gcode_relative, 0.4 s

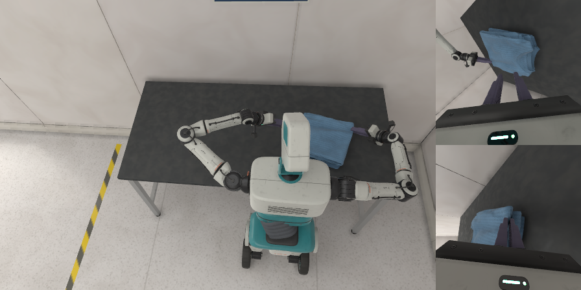R 555 -388 882, 56 59 -57, -18 -59 -79, 6. L 441 32 1074, 32 -68 -66, 22 73 -65, 32. Base. Camera -566 109 2553, 50 14 -86, 12 -99 -9

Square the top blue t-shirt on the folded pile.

T1 G91 G1 X0.0 Y0.0 Z0.0 A0.0 B0.0 C0.0 S39.8
